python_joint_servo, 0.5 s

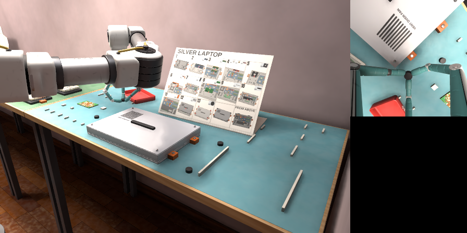R joints 91 27 -77 79 -97 99 128, 608 -58 39, 0 1 -100, -22 98 1, 15, tips 0 -15 166, 11 6 166, -11 7 166. Torso joints 265. Base. Camera -113 -816 418, 76 52 -39, 56 -83 -1
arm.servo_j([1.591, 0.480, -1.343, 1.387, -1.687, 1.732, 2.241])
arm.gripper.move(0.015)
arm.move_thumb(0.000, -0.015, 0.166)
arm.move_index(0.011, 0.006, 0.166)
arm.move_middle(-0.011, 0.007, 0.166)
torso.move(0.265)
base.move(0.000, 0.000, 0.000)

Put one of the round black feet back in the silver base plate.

arm.servo_j([1.571, 0.570, -1.343, 1.407, -1.694, 1.719, 2.170])
arm.gripper.move(0.000)
arm.move_thumb(0.000, -0.010, 0.164)
arm.move_index(0.004, 0.002, 0.162)
arm.move_middle(-0.005, 0.003, 0.162)
